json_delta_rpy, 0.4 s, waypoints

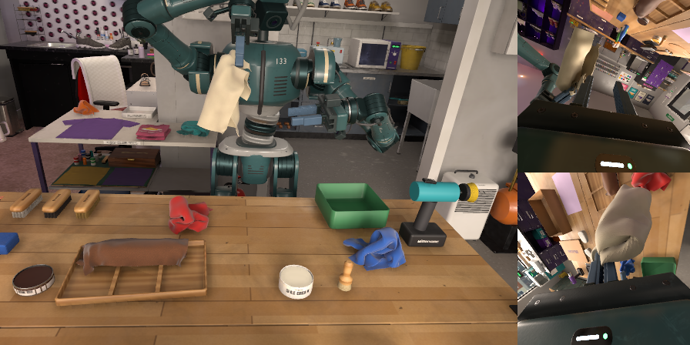R 437 -74 471, 50 -1 -86, -86 0 -50, 3. L 483 70 355, 8 -99 -13, 97 10 -22, 38. Base. Camera 1352 -60 604, -90 5 -43, 3 100 6

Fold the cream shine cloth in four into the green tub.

{"right": {"position": {"x": 0.1, "y": -0.1, "z": 0.0}, "rotation": {"roll": 0.0, "pitch": -0.1, "yaw": 0.0}, "grip": 0.00}, "left": {"position": {"x": -14.3, "y": -31.4, "z": 14.1}, "rotation": {"roll": -9.5, "pitch": -9.1, "yaw": -2.0}, "grip": 0.37}, "base": {"forward": 0.0, "left": -0.2, "turn_left": 0.0}}
